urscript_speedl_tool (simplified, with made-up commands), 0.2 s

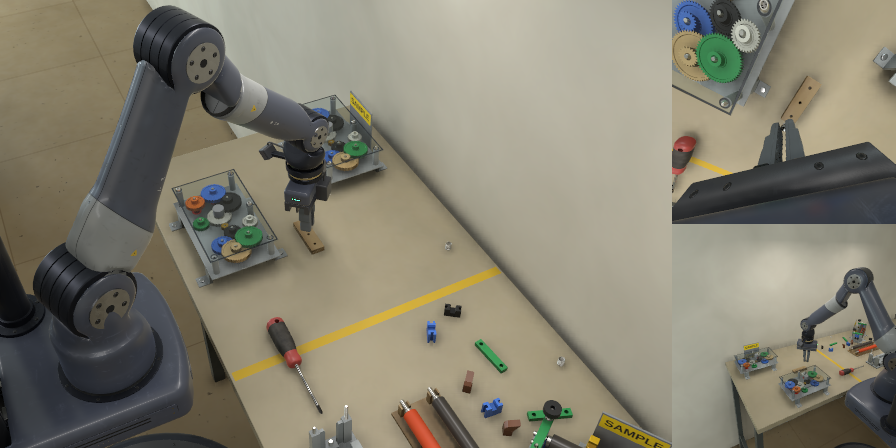R -60 1008 1043, 0 100 -1, 28 1 96, 8. Base. Camera 1907, 0 70 72, 100 1 0

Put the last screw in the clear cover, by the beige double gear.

speedl(in_tool([0.107, -0.098, -0.129, 0.00, -0.01, -0.68]), a=5)
rq_move(255)
set_base([0.000, 0.000, 0.00])
